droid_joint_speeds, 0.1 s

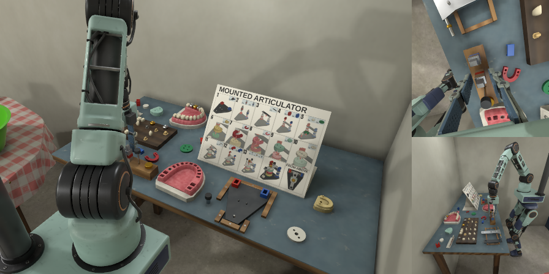R joints -25 39 16 104 -16 40 -38, 418 300 922, 0 0 -100, 100 -1 0, 40. Torso joints 416. Base. Camera -239 -367 1586, 73 39 -56, 47 -88 1

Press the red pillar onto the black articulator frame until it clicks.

[0.00, 0.00, 0.00, 0.00, 0.00, 0.00, 0.00, 0.91, 0.000, 0.000, 0.000, 0.00]
